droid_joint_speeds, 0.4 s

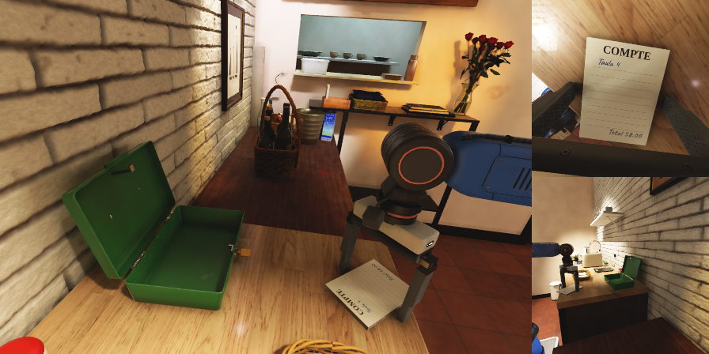R joints 6 -21 110 0 90 -47, 598 -104 14, 0 0 -100, 65 -76 0, 128. Camera 773 312 424, 10 -89 -43, -99 -14 6

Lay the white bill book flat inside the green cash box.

[0.00, 0.00, 0.00, 0.00, 0.00, 0.00, 0.22]
